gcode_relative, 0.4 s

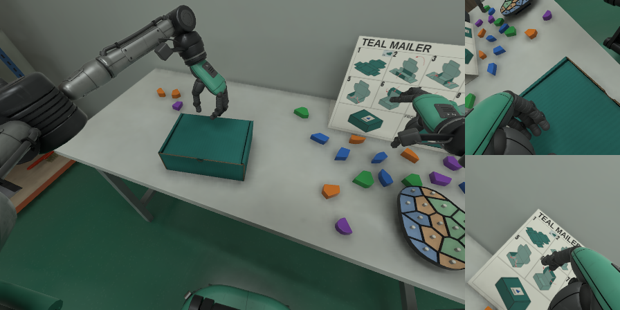R 600 -293 172, 55 2 -83, 83 4 55, 96, tips 16 -13 123, 24 105 124, 7 106 125, -10 40 66, -21 39 59. L 569 208 153, -7 27 -96, 9 96 26, 30, tips 15 -24 124, 21 -69 126, 4 -70 126, -13 -70 122, -27 -72 109. Base. Head 13 43. Camera 136 19 509, 62 17 -77, 22 -97 -3

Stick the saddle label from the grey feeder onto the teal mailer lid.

T2 G91 G1 X0.0 Y0.0 Z0.0 A0.0 B0.0 C0.0 S30.7
M100 (base) -2.8 -107.1 0.6
